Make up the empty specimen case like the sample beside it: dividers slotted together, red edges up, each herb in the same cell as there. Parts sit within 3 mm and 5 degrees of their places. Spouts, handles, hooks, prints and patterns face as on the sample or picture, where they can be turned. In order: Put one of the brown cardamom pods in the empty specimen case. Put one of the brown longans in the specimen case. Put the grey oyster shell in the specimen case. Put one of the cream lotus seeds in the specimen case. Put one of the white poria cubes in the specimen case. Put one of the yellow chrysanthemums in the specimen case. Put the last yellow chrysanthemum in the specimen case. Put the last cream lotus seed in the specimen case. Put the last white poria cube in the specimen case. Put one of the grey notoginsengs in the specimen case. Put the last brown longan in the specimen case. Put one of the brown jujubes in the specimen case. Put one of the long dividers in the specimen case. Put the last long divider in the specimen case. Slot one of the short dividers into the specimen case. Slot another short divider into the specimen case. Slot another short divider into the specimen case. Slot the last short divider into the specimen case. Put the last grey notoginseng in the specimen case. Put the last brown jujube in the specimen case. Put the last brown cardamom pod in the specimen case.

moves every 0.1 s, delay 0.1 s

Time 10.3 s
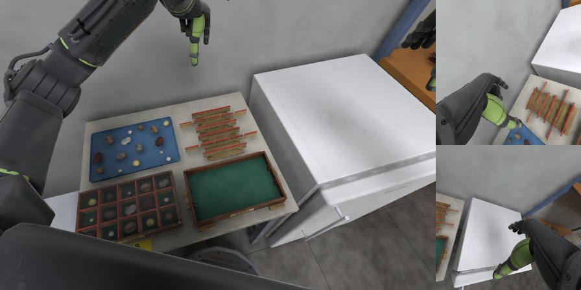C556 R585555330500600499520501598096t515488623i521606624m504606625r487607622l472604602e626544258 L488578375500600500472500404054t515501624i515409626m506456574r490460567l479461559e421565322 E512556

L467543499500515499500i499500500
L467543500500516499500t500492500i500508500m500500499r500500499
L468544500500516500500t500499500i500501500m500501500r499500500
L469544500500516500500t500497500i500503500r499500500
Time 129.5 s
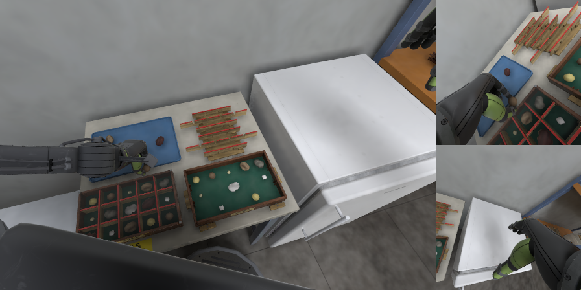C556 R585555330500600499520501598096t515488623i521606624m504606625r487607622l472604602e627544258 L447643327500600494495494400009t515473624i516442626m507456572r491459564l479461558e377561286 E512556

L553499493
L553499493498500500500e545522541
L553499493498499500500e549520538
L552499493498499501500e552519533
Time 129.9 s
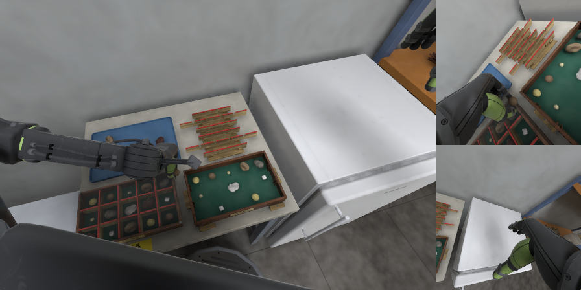C556 R585555330500600499520501598096t515488623i521606624m504606625r487607622l472604602e627544258 L470643324501599490496490401009t515473624i516442626m507456572r491459564l479461558e394571304 E512556

L553499493498499500500e554518528
L553499493498499500500e555516523
L553499493498499500500e556515517
L553499493e556513512
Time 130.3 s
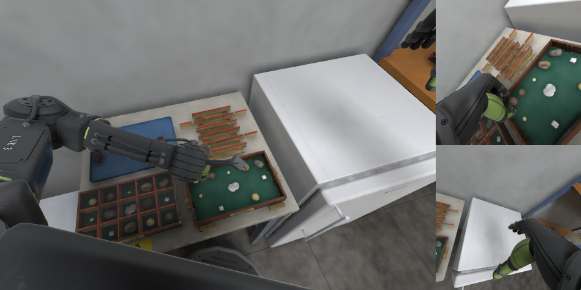C556 R585555330500600499520501598096t515488623i521606624m504606625r487607622l472604602e627544258 L493643321500599487498487401009t515473624i516442626m507456572r491459564l479461558e417579316 E512556

L553499493498500500500e555511508
L552499493498499500500e554509504
L552500493498499499500e553508500
L552502493498499499500e552507496
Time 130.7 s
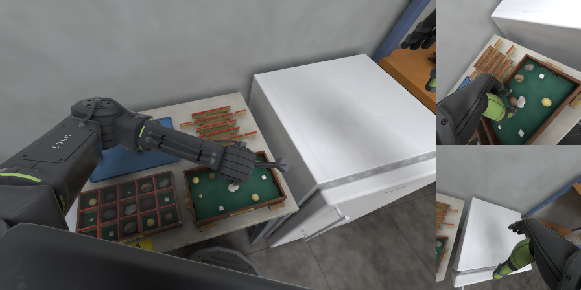C556 R585555330500600499520501598096t515488623i521606624m504606625r487607622l472604602e626544258 L516643318500599484499484401009t515473624i516442626m507456572r491459564l479461558e441584320 E512556

L550506494e550507492
L547512494499499500500e547506489
L533524495
L518533497499500499500e516520484
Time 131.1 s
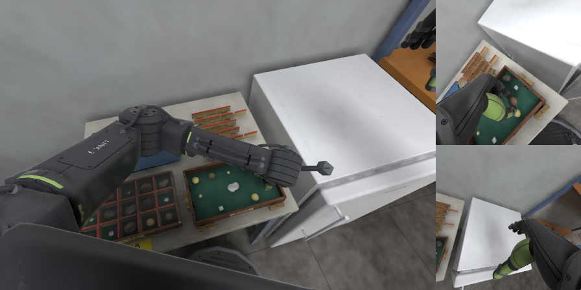C556 R585555330500600499520501598096t515488623i521606624m504606625r487607622l472604602e626544258 L538646315500598481500481402009t515473624i516441626m507456572r491459564l479461558e462587317 E512556

L505529499e503524484
L499519500e498521486
L498508500
hold
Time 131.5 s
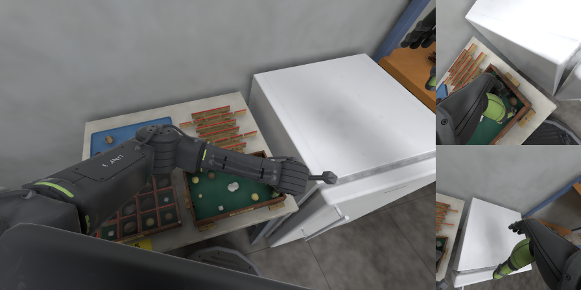C556 R585555330500600499520501598096t515488623i521606624m504606625r487607622l472604602e626543258 L543658314500598479500479402009t515473624i516441626m507456572r491459564l479461558e466595311 E512556

L499500499
hold
Lt500498499i500501499l500500499
Lt500499500i500501500l500500499
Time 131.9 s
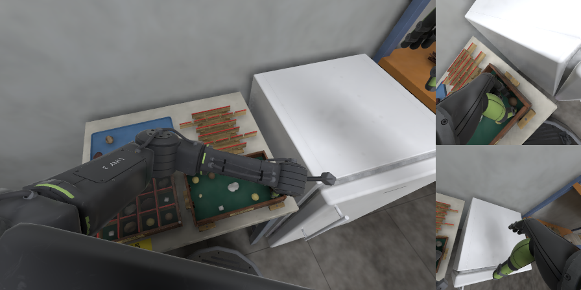C556 R585555330500600499520501598096t515488623i521606624m504606625r487607622l472604602e626544258 L543658314501598480500480402009t515473625i516442626m507456572r491459564l479461558e466596310 E512556

L499499499t500501500i500499500l500500501
L499498499t500503500i499497500l500500501
L499497499t500503500i499496500
L499491499
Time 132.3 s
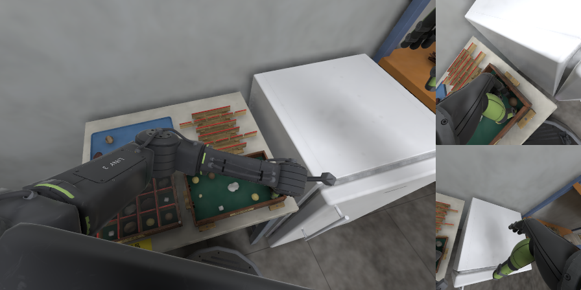C556 R585555330500600499520501598096t515488623i521606624m504606625r487607622l472604602e626544258 L543658314501598480500480402011t515475625i516441626m507456572r491459564l479461558e466596310 E512556

L499486500t500498500i499495500m500500501r500500501
L499482500t500496500
L499480499t500496500i500497500m500500502r500501501l500500501
L499486499t500497500i500499500r500501501
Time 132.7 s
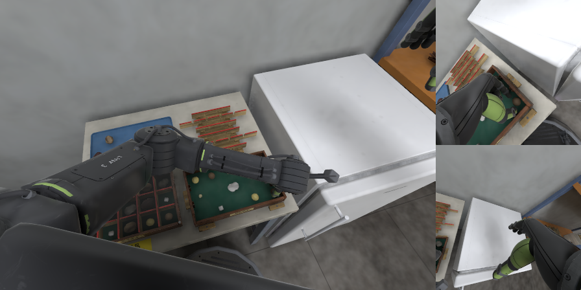C556 R585555330500600499520501598096t515488623i521606624m504606625r487607622l472604602e626543258 L543653314501598480500480402013t515474625i515436626m507456572r491459565l479461558e466595311 E512556

hold
hold
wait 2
L498499499
hold
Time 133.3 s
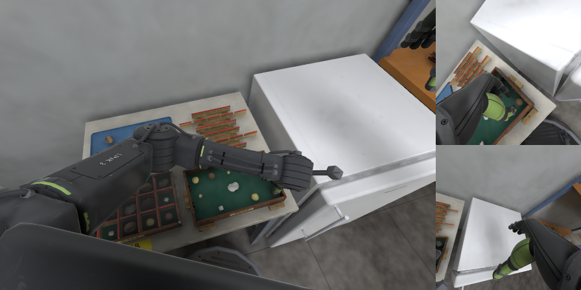C556 R585555330500600499520501598096t515488623i521606624m504606625r487607622l472604602e626544258 L543650314501598480500480402011t515471625i515435626m507456574r491460565l479461559e466594312 E512556

Lr499500501
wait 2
L486499506501495500500t500511500i500489500
L471498513501490501500t500517500i500483500
L459497519502486502500e472499507
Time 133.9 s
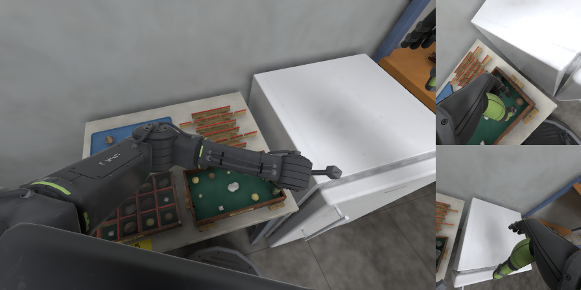C556 R585555330500600499520501598096t515488623i521606624m504606625r487607622l472604602e626544258 L541650315501598480503480402014t515474625i515433626m507456574r490460566l479461559e464594312 E512556

L453497521502483502500e468498507
L450497522503482502500e465499505
L450498523503482502500e465499502
L451498523503483502500e466498501
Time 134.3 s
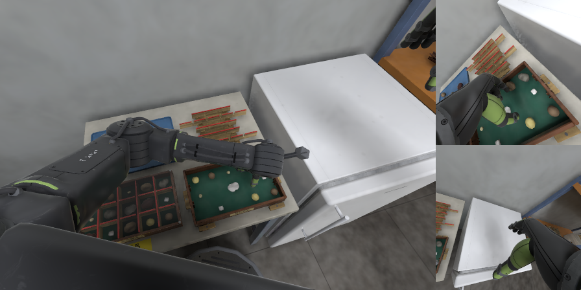C556 R585555330500600499520501598096t515488623i521606624m504606625r487607622l472604602e626543258 L522649324503599484527483405036t515488625i515418626m507456574r490460566l479461559e450594315 E512556

L451499522502483502500e467497500
L450500522502482502500e468497498
L451499523503482502500e469496497
L450500523503482503500e471496496
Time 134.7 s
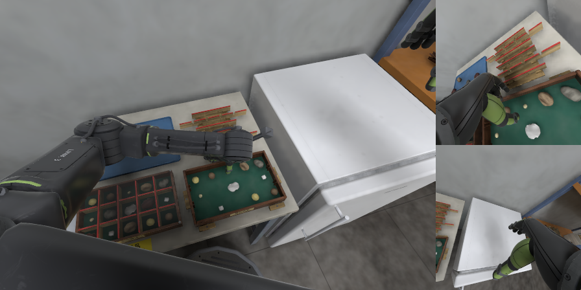C556 R585555330500600499520501598096t515488623i521606624m504606625r487607622l472604602e626544258 L501649335504599488551488415036t515489625i515418626m507456574r490460566l479461559e435593315 E512556

L451501523503483502500e472495495
L451501523503483502500e473494495
L451501523502482502500e476494495
L451502522502482502500e478495494
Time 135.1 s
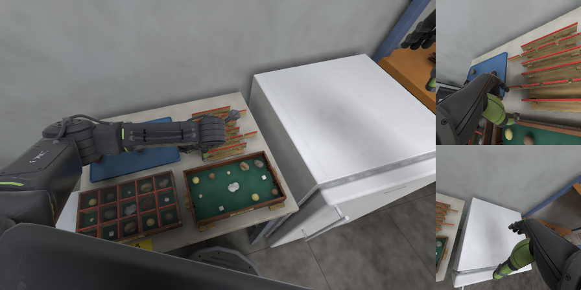C556 R585555330500600499520501598096t515488623i521606624m504606625r487607622l472604602e627544258 L480650346504600493572493431036t515489625i515418626m507456574r490460566l479461559e422591312 E512556

L451503522503483502500e481495494
L451503523503483502500e483495495
L453503522503483502500e486495496
L461502518503485502500
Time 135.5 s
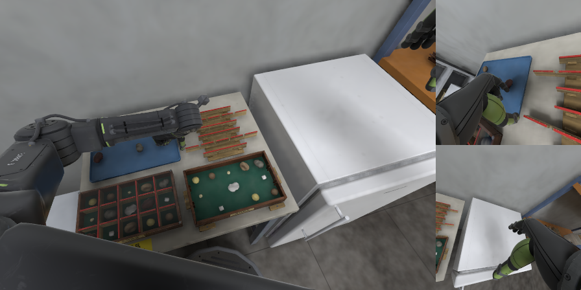C556 R585555330500600499520501598096t515488623i521606624m504606625r487607622l472604602e627544258 L459652356502600497588497452036t515489625i515418626m507456574r490460566l479461559e413588310 E512556

L470501513502489502500
L484500507501494501500
hold
L500499499
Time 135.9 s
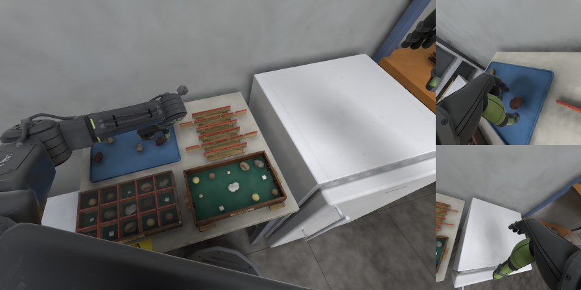C556 R585555330500600499520501598096t515488623i521606624m504606625r487607622l472604602e627544258 L446653362500600500595500468036t515489625i515418626m507456574r490460566l479461559e410587309 E512556

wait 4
L500499499
hold
hold
L500504499t500494500i500505500
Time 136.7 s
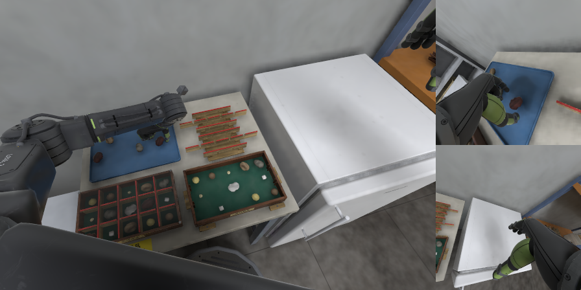C556 R585555330500600499520501598096t515488623i521606624m504606625r487607622l472604602e627544258 L446653362500600500595500468036t515489625i515418626m507456574r490460566l479461559e410587309 E512556

L500510499500501500500
L500512499i500505500
L500511499t500496500i500506500
L500508499t500496500i500506500
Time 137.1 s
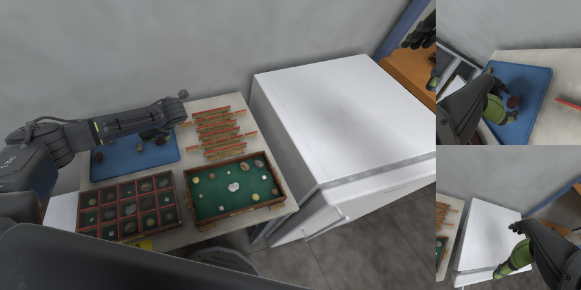C556 R585555330500600499520501598096t515488623i521606624m504606625r487607622l472604602e627544258 L447657362500600500594500467028t515483625i515424626m507456574r490460566l479461559e411589308 E512556

L500505499t500496500i500506500
Lt500496500i500506500
Lt500495500i500506500
L499499499t500495500i500506500
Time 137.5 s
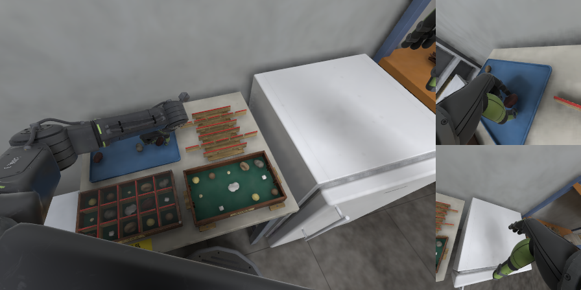C556 R585555330500600499520501598096t515488623i521606624m504606625r487607622l472604602e627544258 L447659362500600500594500467019t515478625i515432626m507456574r490460566l479461559e412590308 E512556

Lt500495500i500507500
Lt500498499i500503499
Lt500497499i500504499m500500499r500499498l500500499
Li500503499m500500498l500500498
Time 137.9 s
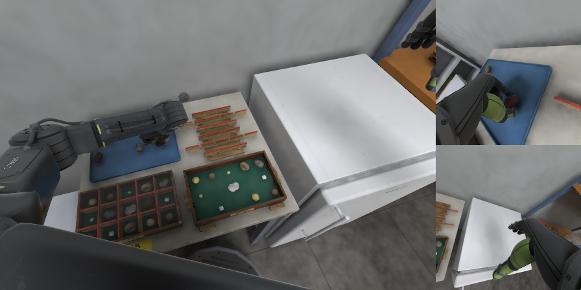C556 R585555330500600499520501598096t515488623i521606624m504606625r487607622l472604602e627544258 L447659362500600500594500467015t515476625i515435626m507456574r490460566l479461559e412590308 E512556

Lm500500497r500500497
Lr500500498
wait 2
L500491499
L500482499
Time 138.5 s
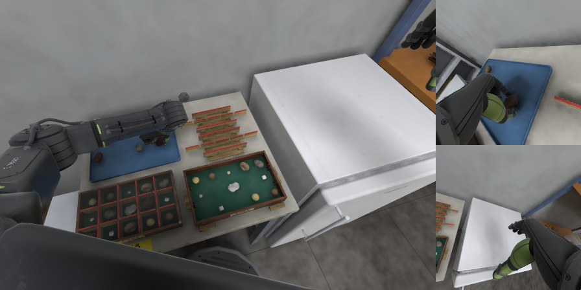C556 R585555330500600499520501598096t515488623i521606624m504606625r487607622l472604602e627544258 L447659362500600500594500467015t515476624i515435626m507456571r490460563l478461557e412590308 E512556

L502473496500503499500
L505469492499508499500e488485502
L510473484498513499500
L515482477497516499500
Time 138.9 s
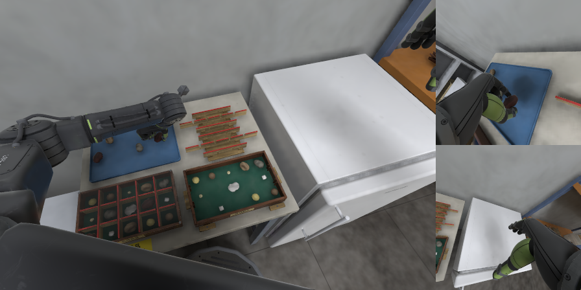C556 R585555330500600499520501598096t515488623i521606624m504606625r487607622l472604602e627544258 L448649361501600500592499462015t515476624i515435626m507456571r490460563l478461557e408586308 E512556

L518489473497517499500
L519493472498518499500
L519496471498518498500
L520497471497518498500
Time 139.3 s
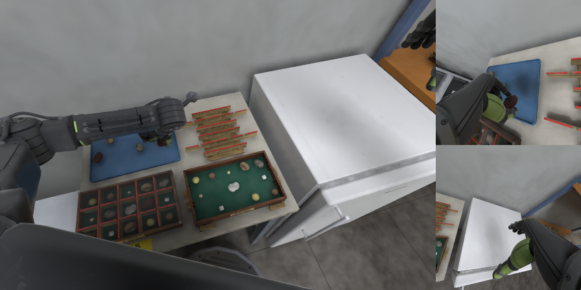C556 R585555330500600499520501598096t515488623i521606624m504606625r487607622l472604602e627544258 L455643350502600496580497440015t515476624i515435626m507456571r490460563l478461557e404584307 E512556

L519498471497518499500
L519499471497518499500e500499500
L520500471497518498500
L520499472497518498500
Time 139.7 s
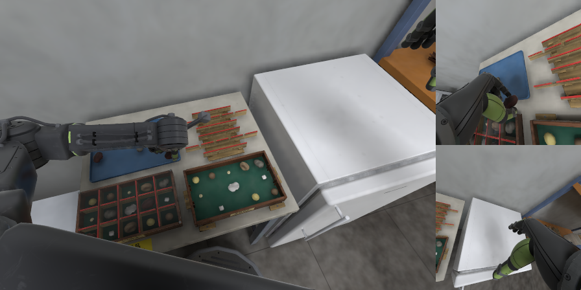C556 R585555330500600499520501598096t515488623i521606624m504606625r487607622l472604602e627544258 L464643338502600492561492421015t515476624i515435626m507456571r490460563l478461557e403584306 E512556

L520500471497518498500
L520499471498518498500
L519499471498518499500
L519499471497517499500
